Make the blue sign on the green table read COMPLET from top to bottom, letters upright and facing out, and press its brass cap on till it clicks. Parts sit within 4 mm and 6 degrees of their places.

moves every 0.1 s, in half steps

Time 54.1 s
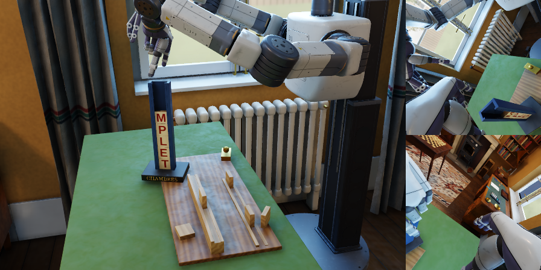C523 R457547564500600500402500479096t515488623i521606624m504606625r487607622l472604602e503526646 L465561525474596507479502402069t515510624i517396624m506456578r490460566l479461559e539551486

Lm500500497
hold
hold
R499490508 L511506489500502500500t500483502i500512502
R498480516 L522512476
R495464529 L540522458500504500500t500486501i500513501
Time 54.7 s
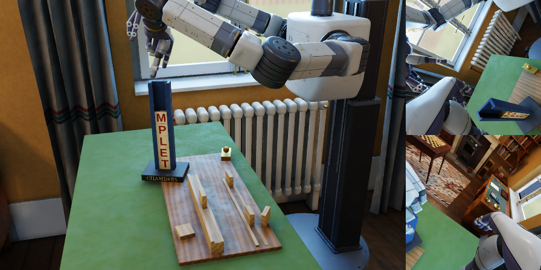C523 R457545566500600500402500479096t515488623i521606624m504606625r487607622l472604602e503525646 L467562523474596508479502402054t515499625i516404626m506456575r490460566l479461560e540552484

R493454535 L553530447500504500500t500491500i500511500
R492446541 L566542433500506500500t500499500i500503500m500500499
R492448541 L571548427500506500500t500492500i500508500m500500497r500500498l500500498
R493458535 L573556425500506498500t500500499i499500500m500501500r500501500l499500500e577536440
R494470525 L571558427500506498500t500493500i500506500m500500499r500500499l500500499e579530446
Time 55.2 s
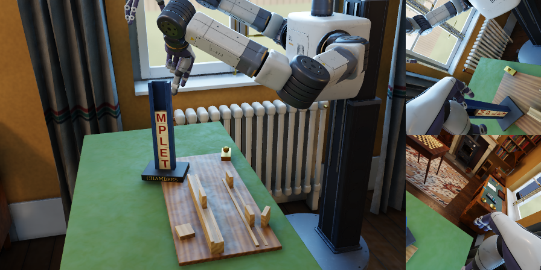C523 R455534575500600500402500479096t515488623i521606624m504606625r487607622l472604602e505521651 L482572508474596508474502403039t515490625i515416626m506456573r490460565l479461559e555561470

R497484512 L571564427500508498500t500502500i500499500m500500501r500500501l500500501
L570566429500508500500t500495500i500506500r500499500l501500500
R500500500 L568570431500506500500t500502500i500499500r500500501l500500501
L566570431498506498500m500500501
L564574434498506498500
